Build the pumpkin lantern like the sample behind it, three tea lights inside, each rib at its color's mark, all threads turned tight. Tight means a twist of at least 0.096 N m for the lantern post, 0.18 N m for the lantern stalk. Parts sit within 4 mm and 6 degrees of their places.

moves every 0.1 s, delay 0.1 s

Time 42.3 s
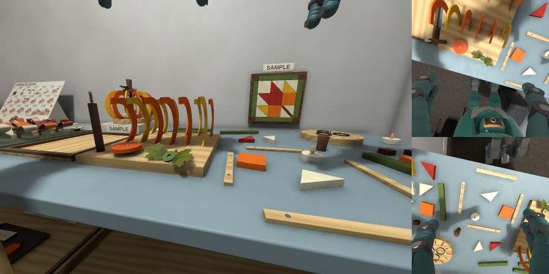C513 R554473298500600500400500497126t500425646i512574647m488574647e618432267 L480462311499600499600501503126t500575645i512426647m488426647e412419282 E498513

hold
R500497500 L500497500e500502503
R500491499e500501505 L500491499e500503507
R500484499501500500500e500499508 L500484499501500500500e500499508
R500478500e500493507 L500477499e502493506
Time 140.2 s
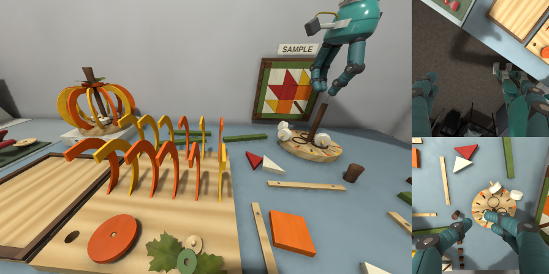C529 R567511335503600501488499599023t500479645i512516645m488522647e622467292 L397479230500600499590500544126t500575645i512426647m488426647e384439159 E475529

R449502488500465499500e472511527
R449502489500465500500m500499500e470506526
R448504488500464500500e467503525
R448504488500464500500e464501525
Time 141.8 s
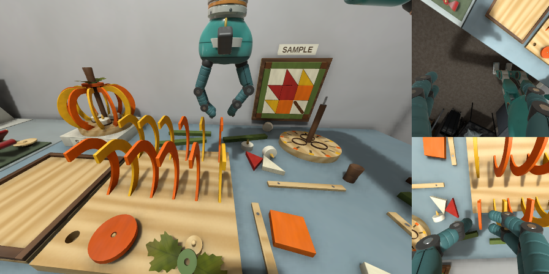C529 R510521322501600506400500507024t500479645i512520646m488520647e583473315 L397480230500600499590500544126t500575645i512426647m488426647e384439159 E475529

R500514501t500505500m500495500
R499512500500500501500t500505500i500496500m500495500
R500508500t500505500i500496500m500495500
Rt500505500i500496500m500495500
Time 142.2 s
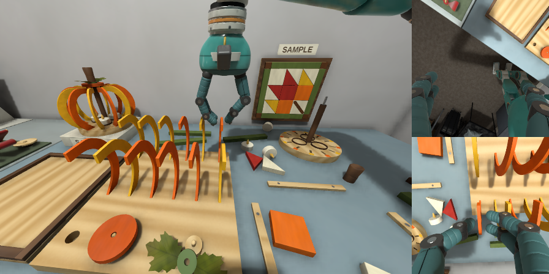C529 R510526323500600506400500507013t500485645i512516646m488514647e583476315 L397480231500600499590500544126t500575645i512426647m488426647e384439159 E475529

Rt500505500i500496500m500495500
Rt500505500i500496500m500495500
Rt500505500i500496500m500495500
R500499500t500500499i500496501m500499500
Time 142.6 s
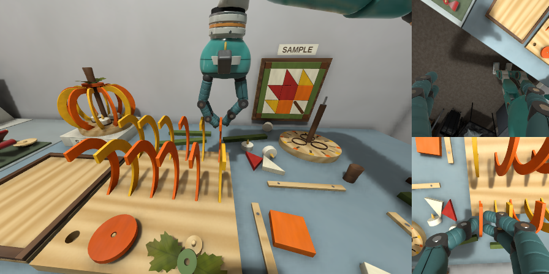C529 R510527323500600506400500507003t500490646i512511646m488510647e583476315 L397480231500600499590500544126t500575645i512426647m488426647e384439159 E475529

R500495500t500503499i500499500m500497499
R500490500t500509495i500495497m500492496
R500485500t500516492i500491495m500488494
R500483500t500517492i500489495m500487494
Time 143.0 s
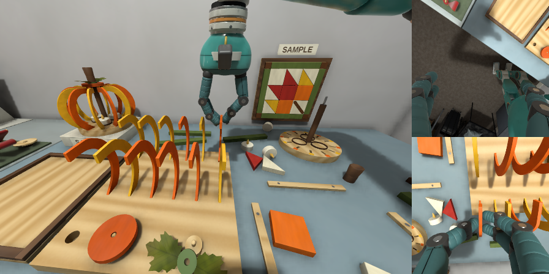C529 R510524323500600506400500507001t500491645i512510646m488508647e583474315 L397480231500600499590500544126t500575645i512426647m488426647e384439159 E475529

R500489500i500489495
R500496500
Rm500487494
hold
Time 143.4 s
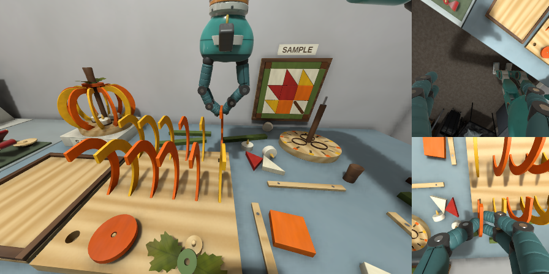C529 R509520322500600506400500509000t500492645i512510646m488508647e582473313 L394480232500600499591500542126t500575645i512426647m488426647e380439161 E475529

R501498500500501500500
R506490501500504500500
R515481502500510500500
R531480502500520500500
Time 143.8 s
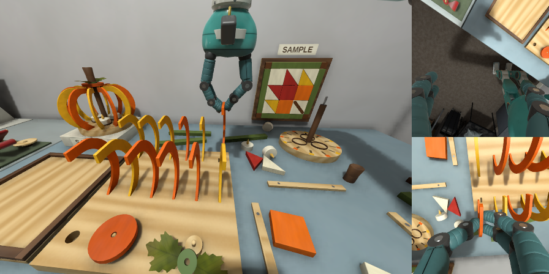C529 R513515323500600506401500515000t500492645i512510646m488508647e586470315 L397480231500600499590500544126t500575645i512426647m488426647e384439159 E475529

R545485503500529500500
R553491504500534501500
R554494504500535501500
R554497504500535500500
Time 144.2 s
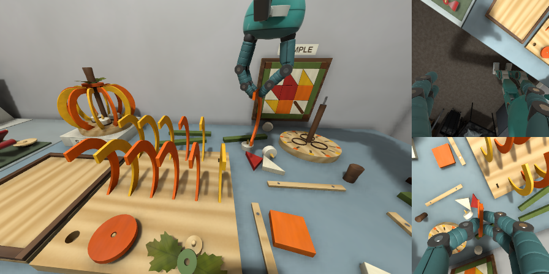C529 R534511325502600506419498559000t500492645i512510646m488508647e605464306 L397480231500600500590500544126t500575645i512426647m488426647e384439159 E475529

R554498504500535500500e541477467
R554499505501536500500e537472464
R554500504501536499500e532473463
R555500504500536499500
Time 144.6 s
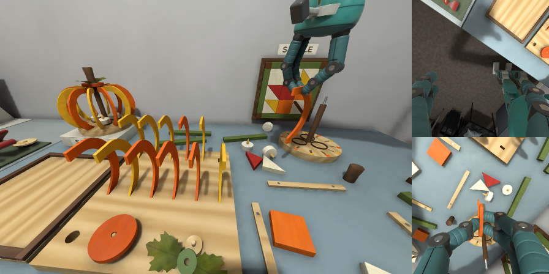C529 R558510326505600505461498592000t500492645i512510646m488508647e621453291 L397480230500600499590500544126t500575645i512426647m488426647e384439159 E475529

R554500504501535500500
R555500505501535500500
R554500505501535499500
R554500504500535499500
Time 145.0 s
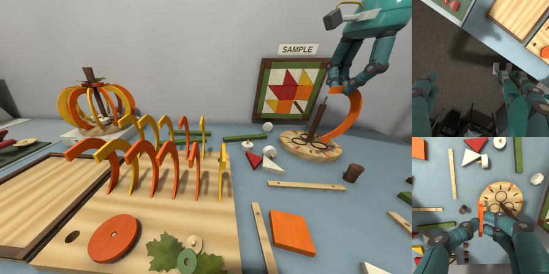C529 R581510329507600503514496599000t500492645i512510646m488508647e629441275 L397479230500600500590500544126t500575645i512426647m488426647e384439159 E475529

R554501504500535499500
R555503505501536499500
R555507505501535499500
R553511505501534499500
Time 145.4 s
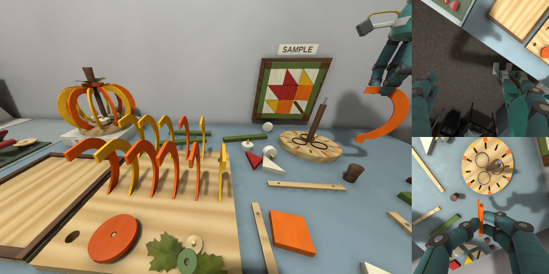C529 R605511331508600499562496578000t500492645i512510646m488508647e630434266 L397479230500600500590500544126t500575645i512426647m488426647e384439159 E475529

R548515505500531499500
R533518506500523499500
R518519506500513499500
R507512504500506499500
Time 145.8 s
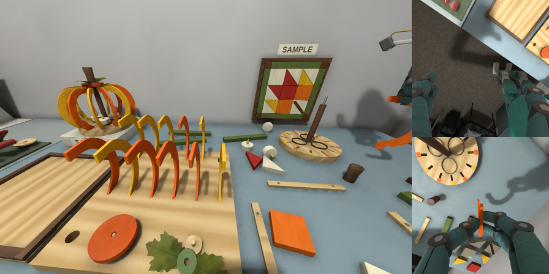C529 R619519331508600496587495550000t500492645i512510646m488508647e628435265 L394480232500600499591500542126t500575645i512426647m488426647e380439161 E475529

R502504502
hold
hold
R490491499500493500500
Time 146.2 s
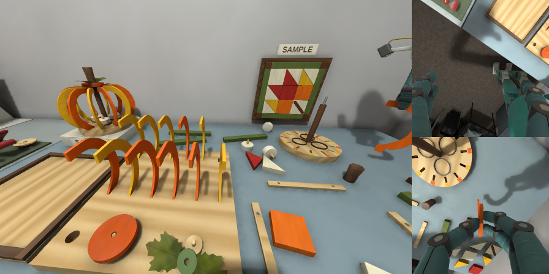C529 R621520334508600496587495550000t500492645i512510646m488508647e630436268 L397479230500600500590500544126t500575645i512426647m488426647e384439159 E475529

R479482498500486500500
R465479497500477500500
R454481495500469500500
R448485495500465500500
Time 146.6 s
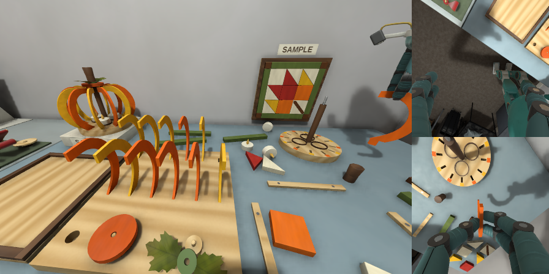C529 R607512332509600499566494575000t500492645i512510646m488508647e630434267 L397479230500600499590500544126t500575645i512426647m488426647e384439159 E475529

R447490495500464500500
R447495495500464501500
R446499495499464501500t500514493i500488494
R447500495499465500500
